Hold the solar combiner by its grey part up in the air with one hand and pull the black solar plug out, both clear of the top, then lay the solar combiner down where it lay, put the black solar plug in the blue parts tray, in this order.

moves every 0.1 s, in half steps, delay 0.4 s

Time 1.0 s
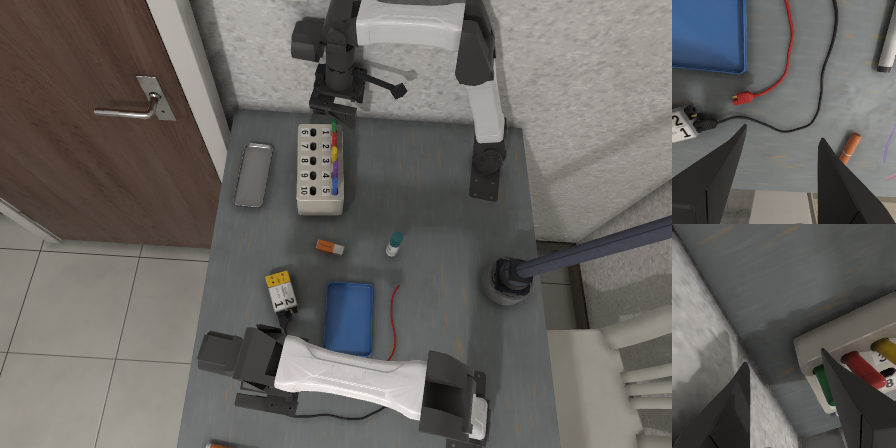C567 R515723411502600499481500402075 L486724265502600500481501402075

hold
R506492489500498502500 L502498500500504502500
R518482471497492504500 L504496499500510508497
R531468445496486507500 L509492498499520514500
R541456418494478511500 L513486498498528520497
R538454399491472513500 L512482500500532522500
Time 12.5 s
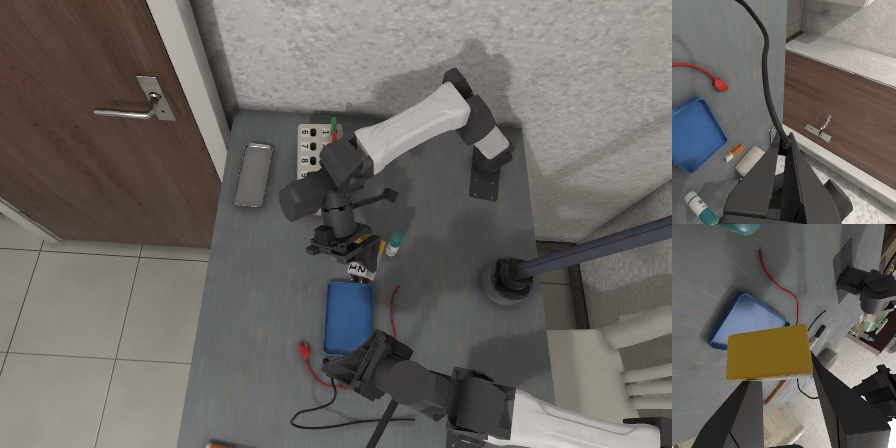C567 R517719317519573434572445459051 L496705269428552546452415522009

hold
L494480491
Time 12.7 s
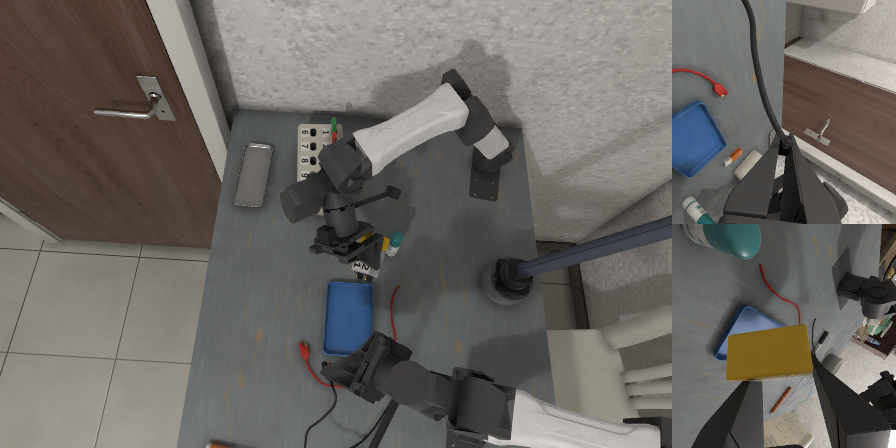C567 R519719317521574436571444458051 L496704268428552545452415521009

hold
hold
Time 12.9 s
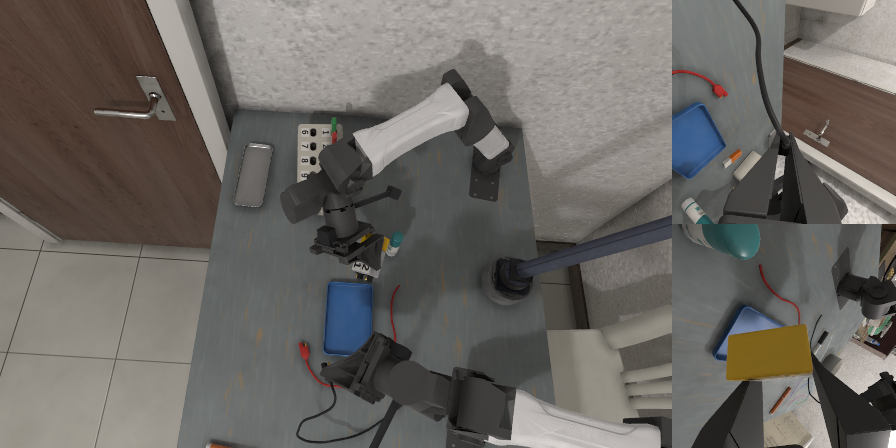C567 R519719317521574436571444458051 L496704268427552544452415521009

hold
R501494494497496504500 L498492500502498498500
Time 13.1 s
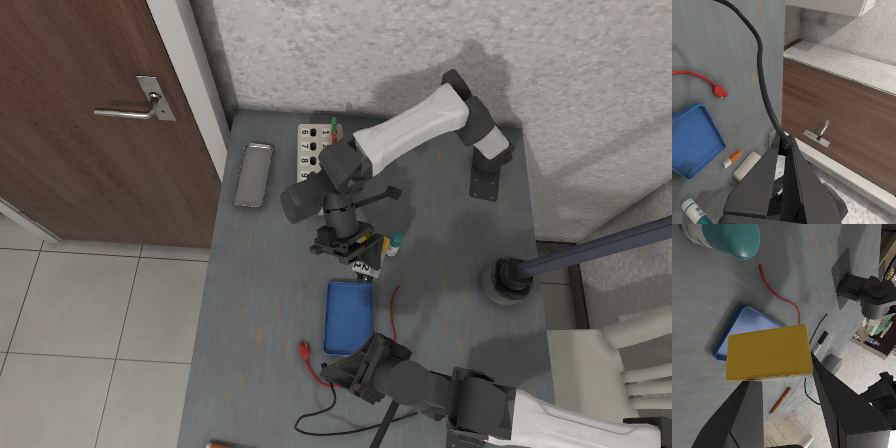C567 R519719317521574436571443458051 L496704268427552544452415521009

R490500490496490511500 L501500506504498489500
R472508484494482521500 L504512513506500479500
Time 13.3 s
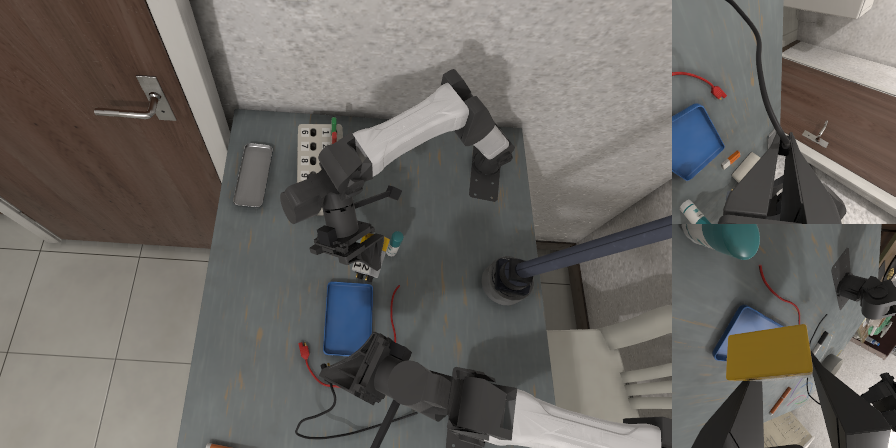C567 R519719317521574436571443458051 L496704267426552543452415521009

R459516482493480527500 L508522522508504471500
R447520481492478531500 L513528529509506463500
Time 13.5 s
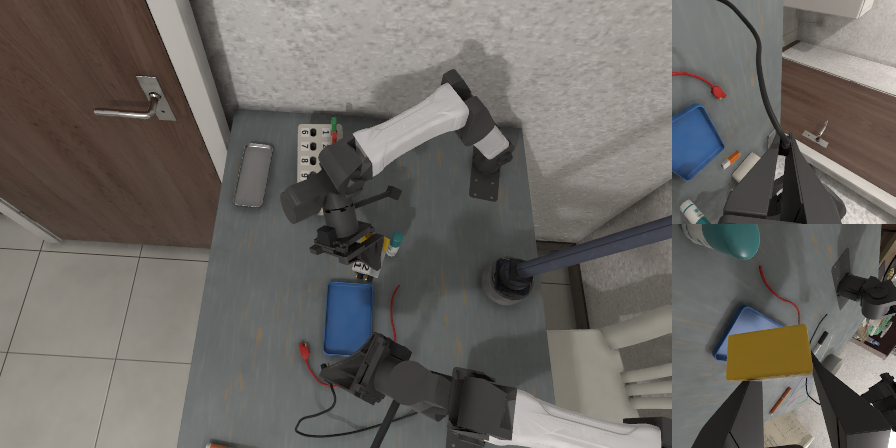C567 R519719317521574436571443458051 L496704267426552543452415521009

R443518479491476533500 L514528531510506461500
R443516477490476533500 L515526529509504463500
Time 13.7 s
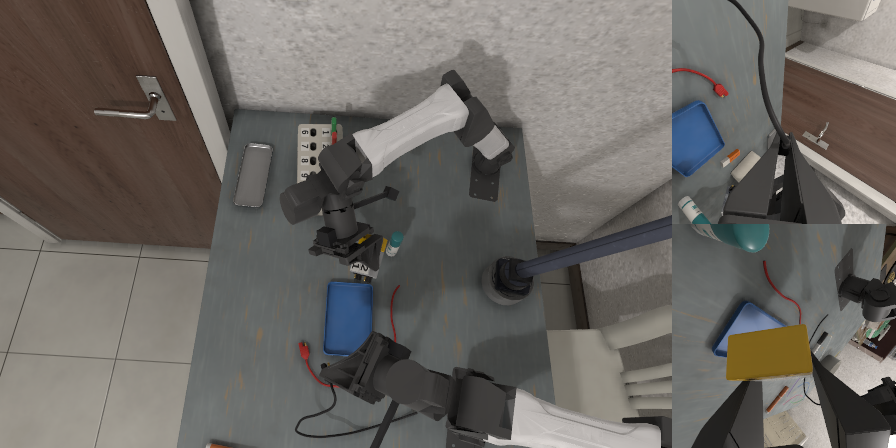C567 R518720317520574436574446461051 L496704268428554544449416520009

R445516479489476535500 L517528530509506463500
R447516477489476535500 L517528530512506462500
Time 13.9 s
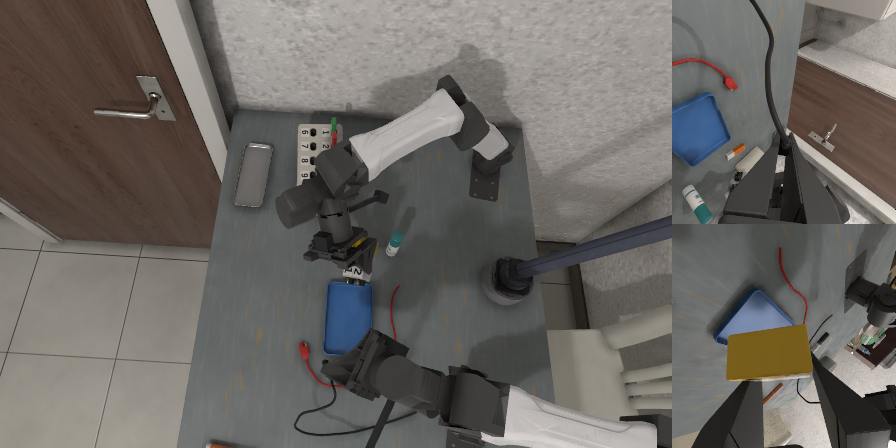C567 R513722315517575436583454469051 L497707271436561547439423518009

R443514479489476535500 L515530529512506462500
R443512477489476535500 L515530529512506462500
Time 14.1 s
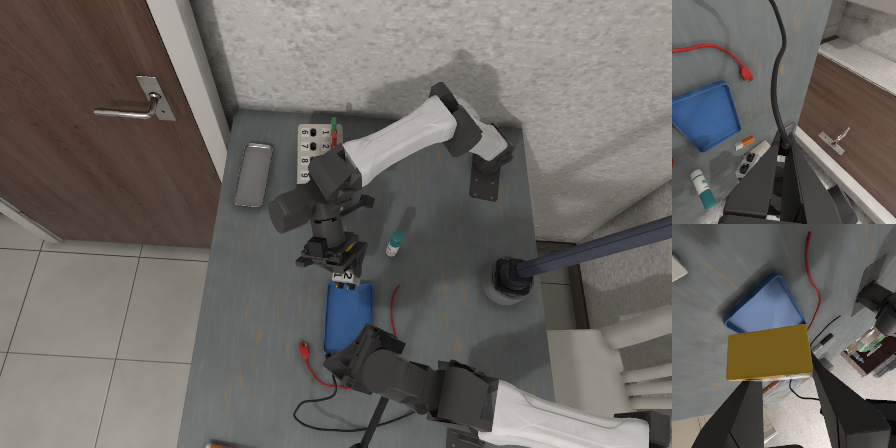C567 R507725314514575435590463477051 L498710273446568550430431517009

R445512479489476535500 L515528527509506463500
R443512479491478535500 L515526527509504463500
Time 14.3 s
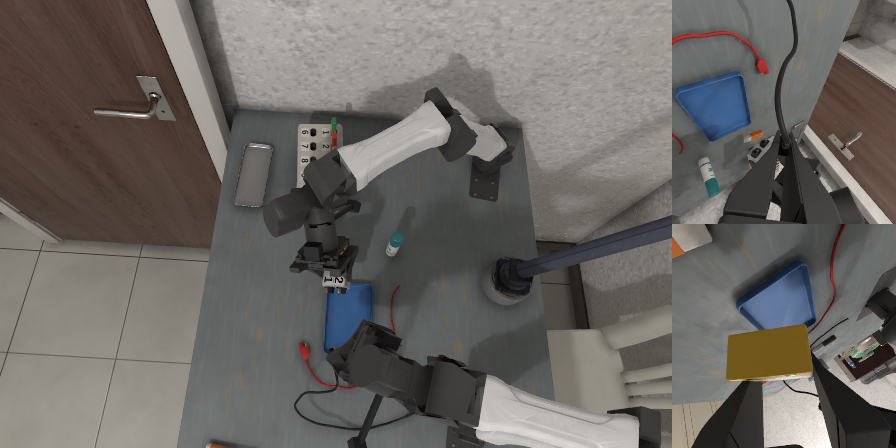C567 R502727312511575434595472485051 L500713276455572553422440516009

R439516478489478535500 L513526529511504463500
R433526479489478535500 L513528529512504462500
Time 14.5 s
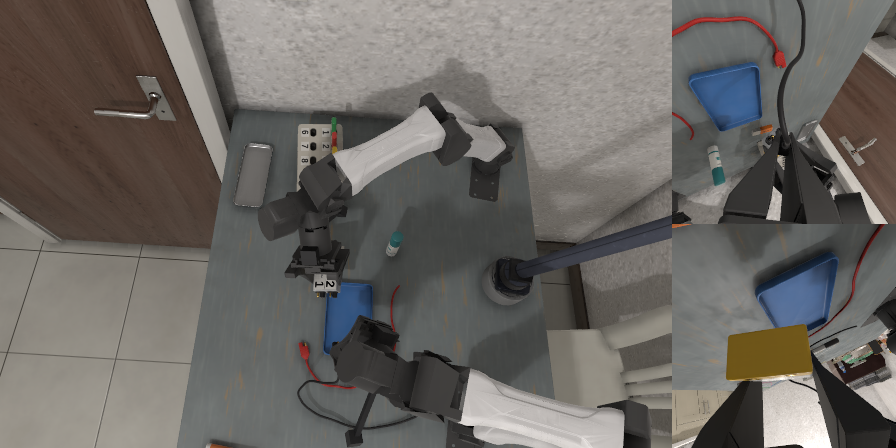C567 R497729310509574433598483494051 L501716279467575556415450516009

R435538479490478531500 L514526531510506461500
R447548481491484523500 L515524529509506463500
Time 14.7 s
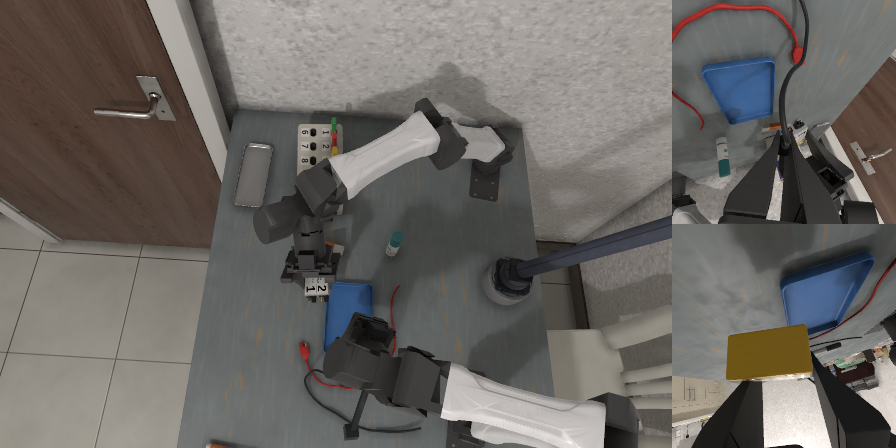C567 R492731308506573432600493502051 L503719282477577559410461517009

R462552486 L513522527509504465500
R475542491 L510518520508502471500
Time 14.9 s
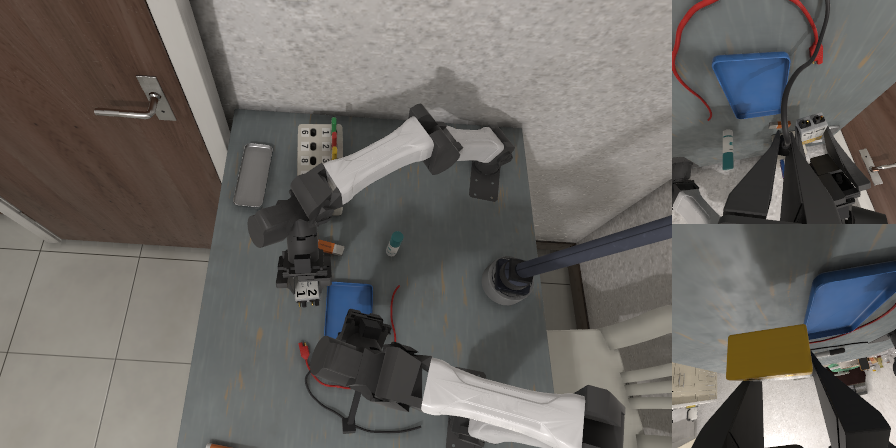C567 R486734307504571430599504509051 L504722284488577562406472516009

R481526492 L507512516506502481500
R487508493 L504504511504502491500
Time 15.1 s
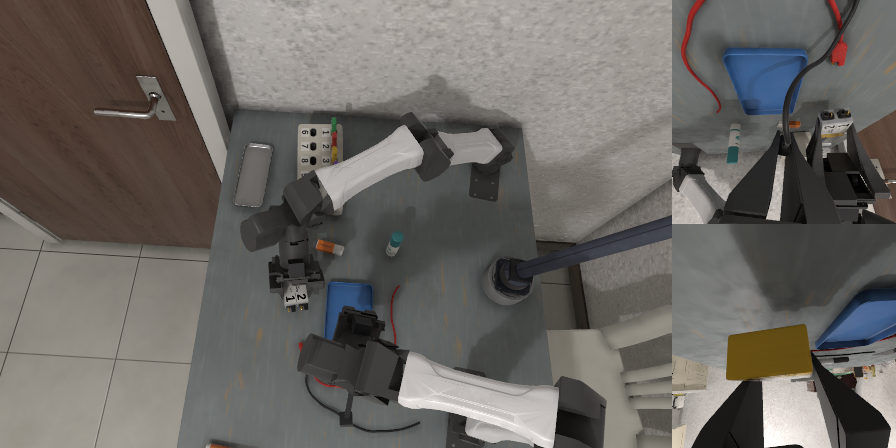C567 R481739305502570429598513516051 L506725287499576565403484518009

hold
hold
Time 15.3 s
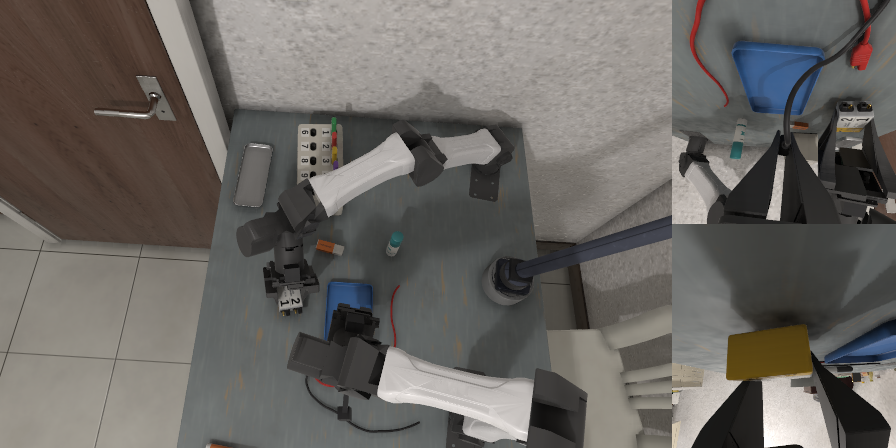C567 R478745304502570429597515517051 L507727290509574567402495519009

L500500502
R496510497500500502525
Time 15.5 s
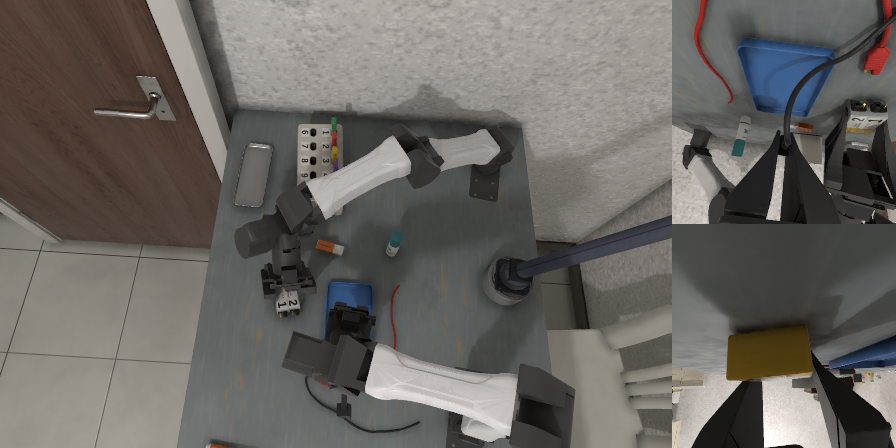C567 R477746304501569428597516517051 L508728291512572568402499519009

hold
R495510503500500500500
hold
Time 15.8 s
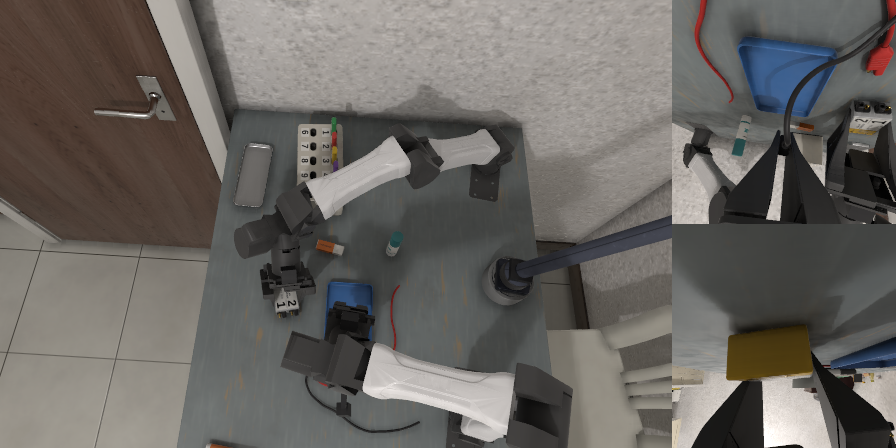C567 R477746304501569428597517517051 L508728291513572568402500519009

R506506499 L501502504
R503492505500500498500 L504518511
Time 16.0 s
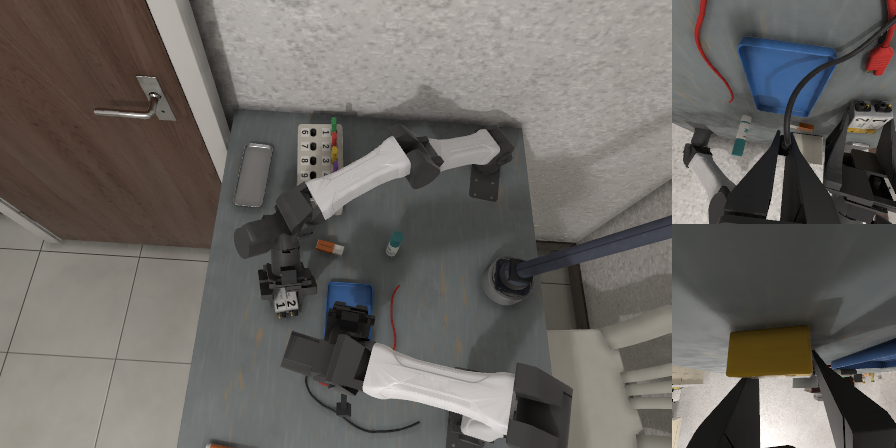C567 R477746303501569428597517517057 L508728291513572568402500519009

R502472513500502500500 L506538520
R503448517500502502500 L513562529498502498500
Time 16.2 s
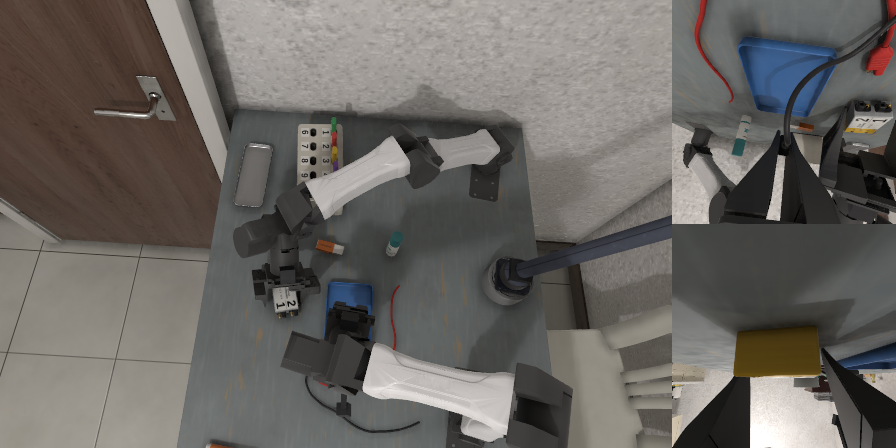C567 R475746304500569427597518517075 L508728291513572568402500519009

R504424521499504504500 L514570533
R508410522497504506500 L510566533
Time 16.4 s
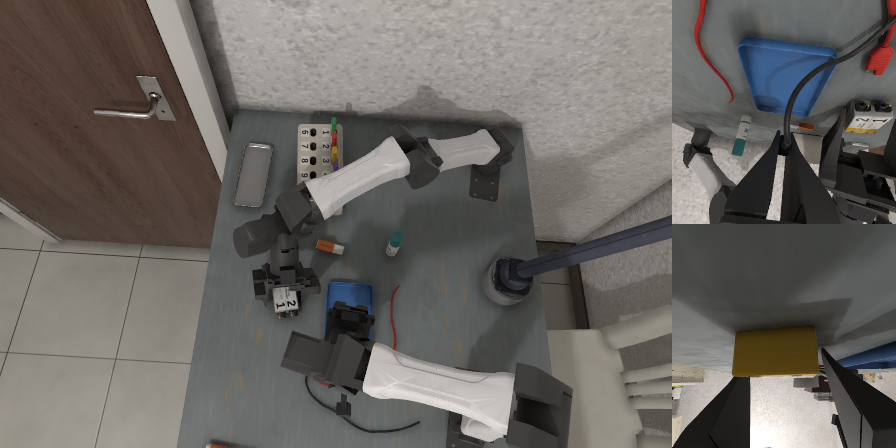C567 R476746304500569427597518517075 L508729291513572568402500519009

R510410520496506507500 L507554526
R511430516 L506538522
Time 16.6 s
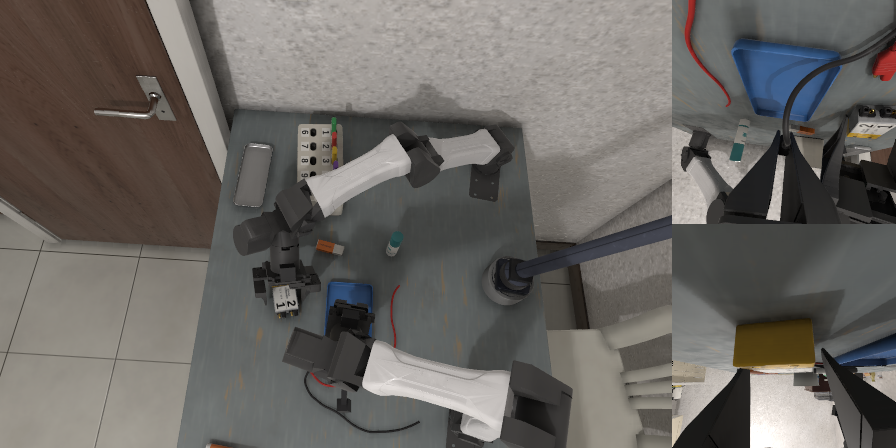C567 R476744305499569427597518516075 L508733293514572568402500520009

R508452512 L506528520
R505476507500502500500 L504518513
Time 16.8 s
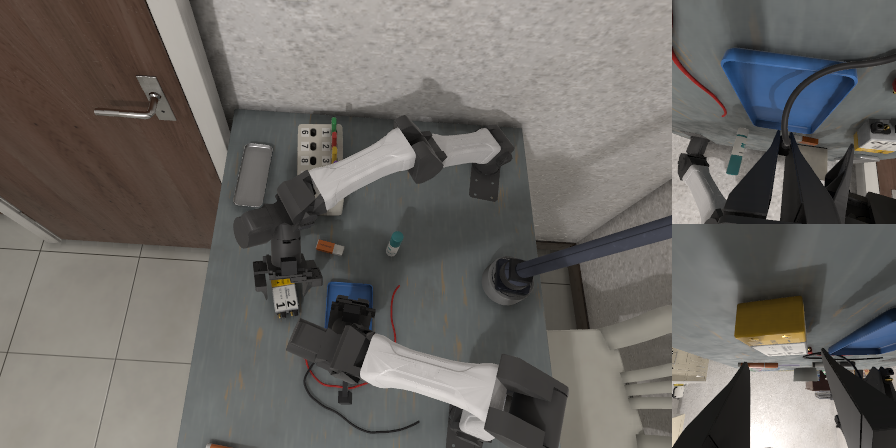C567 R476737307498569427597518515075 L510740297514572568402500520009

hold
hold
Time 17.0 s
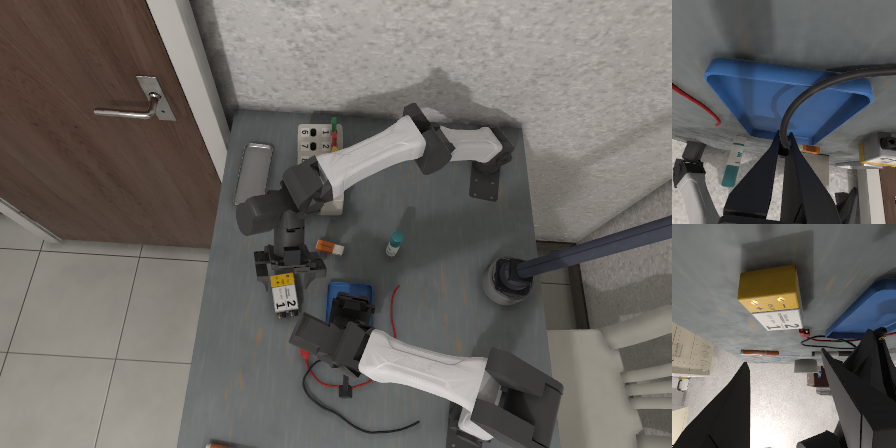C567 R477729308495568427597521513075 L510744299514572568402500520009

hold
L502508498
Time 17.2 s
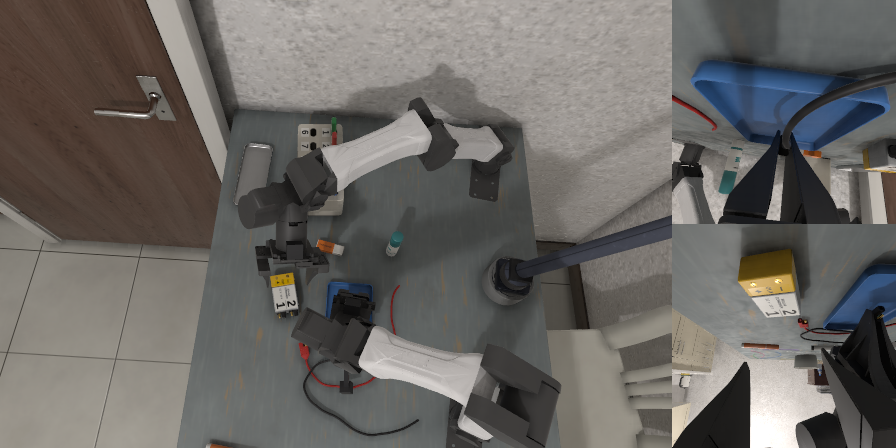C567 R478725309495568426597521513075 L511746301514572568402500520009

L502512500498500500529
L502510500
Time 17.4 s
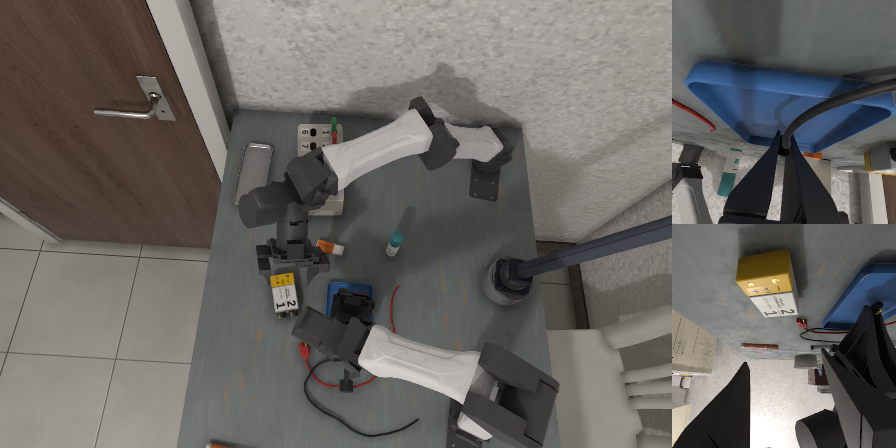C567 R479725309495568427597521513075 L511746302514572568402500520009

hold
hold
L505504497
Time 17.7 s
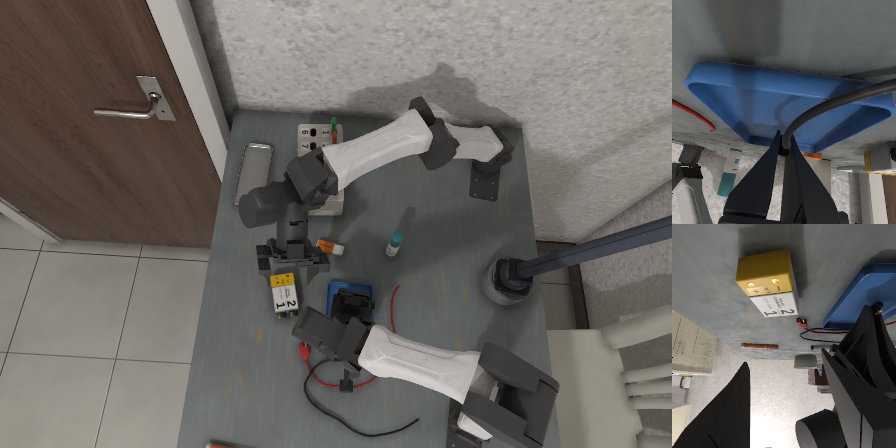C567 R479725309495568427597521513075 L510747301514572568402500520009

L506486491
L507464483
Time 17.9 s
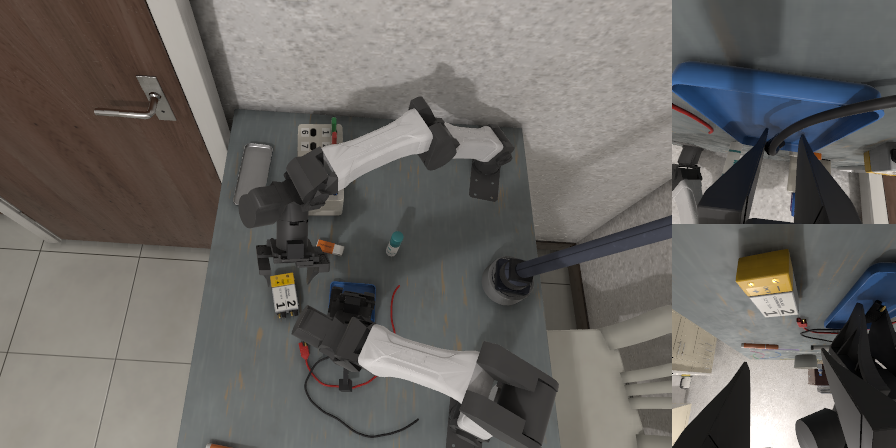C567 R479725309495568427597521513075 L510747302514572568402499520033

L498432467
L487412451
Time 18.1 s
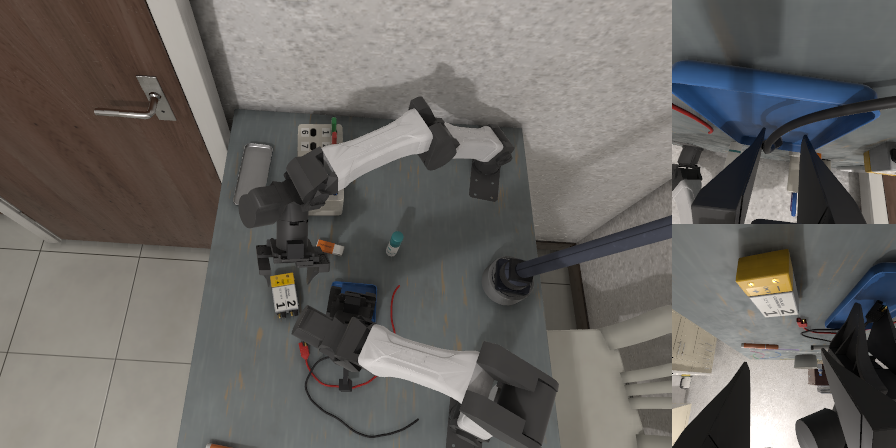C567 R478725309495568427597521513075 L510747302514572568402499520038

L484412438
L486426434
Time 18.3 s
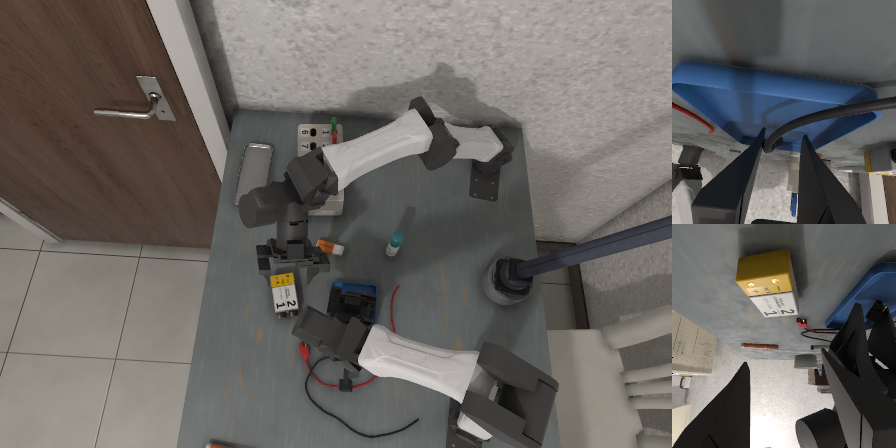C567 R478725309495568427597521513075 L511746301514572568402500520038

L489442441
L492456458
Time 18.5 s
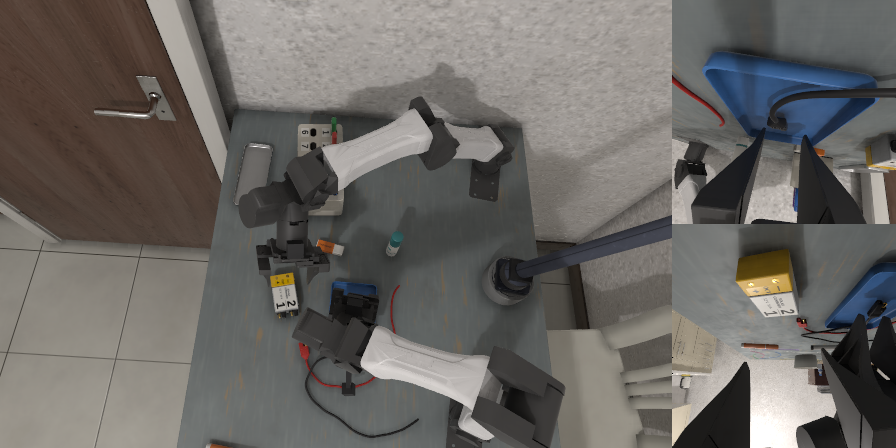C567 R478725309495568427597521513075 L511741298515573567402502520038

L496472477
hold
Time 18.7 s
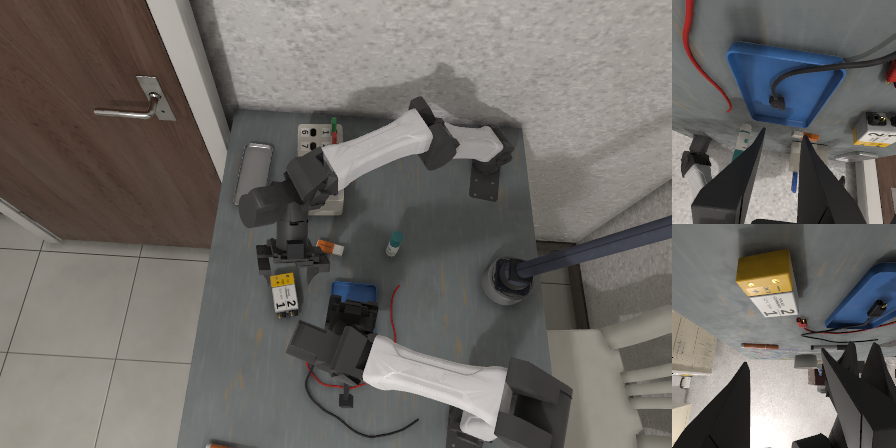C567 R478725309495568427597521513075 L509733292514573567402500520038

hold
hold
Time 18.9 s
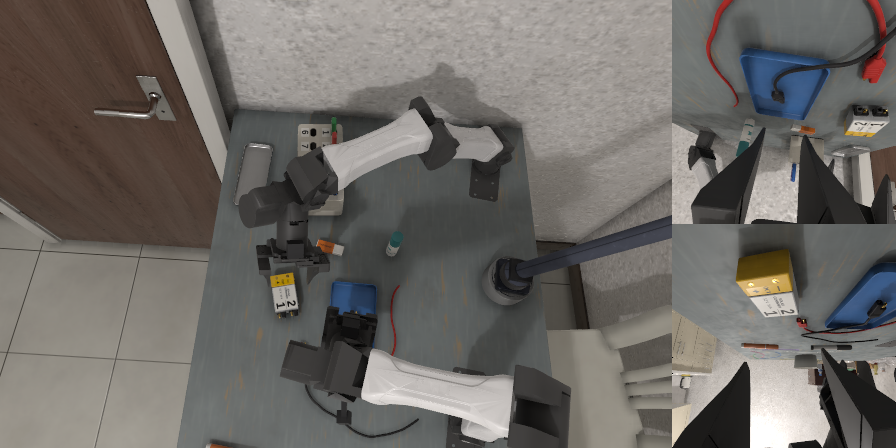C567 R479725309495568427597521513075 L508727286514573567402501520038

hold
hold
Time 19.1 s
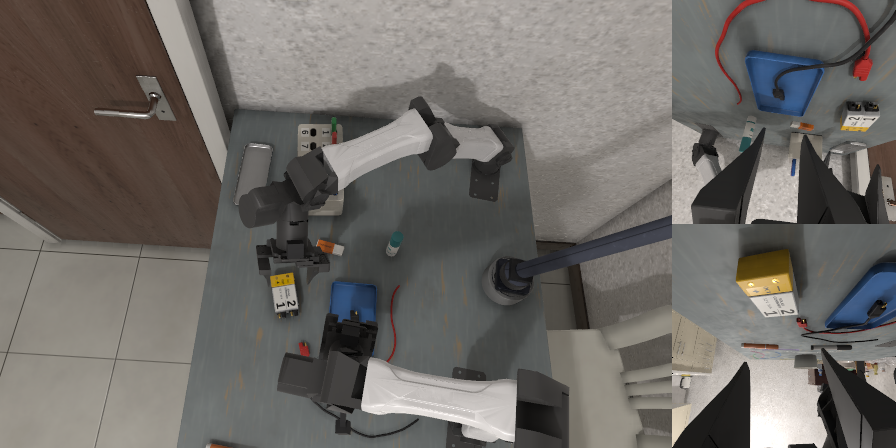C567 R479725309495568427597521513075 L508724283514573567402501520038

hold
hold
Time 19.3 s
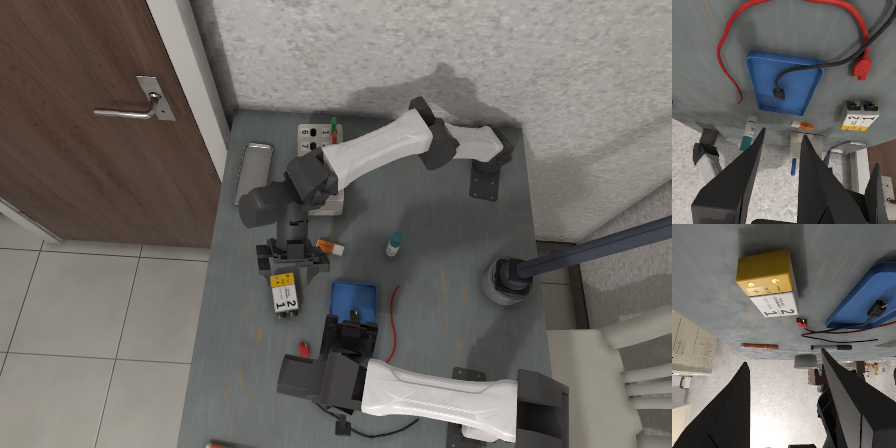C567 R478725309495568427597521513075 L508724283514573567402501520038

hold
hold
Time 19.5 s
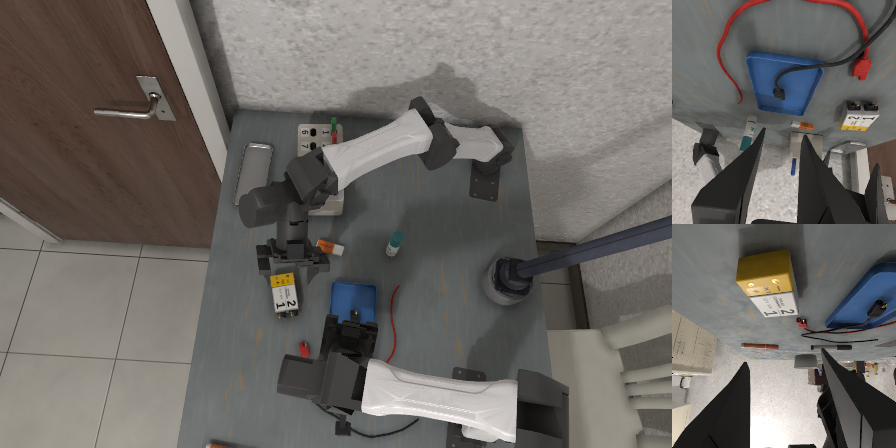C567 R478725309495568427597521513075 L508724283514573567402501520038

hold
hold
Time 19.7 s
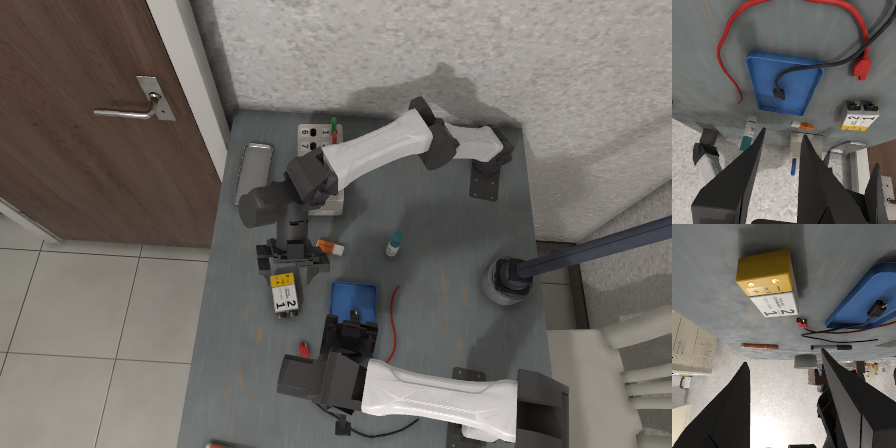C567 R478725309495568427597521513075 L508724283514573567402501520038

hold
hold
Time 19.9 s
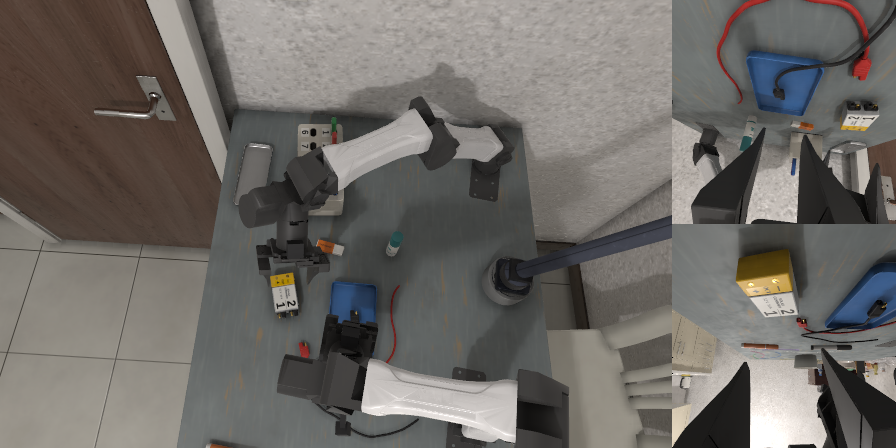C567 R478725309495568427597521513075 L508724283514573567402501520038

done
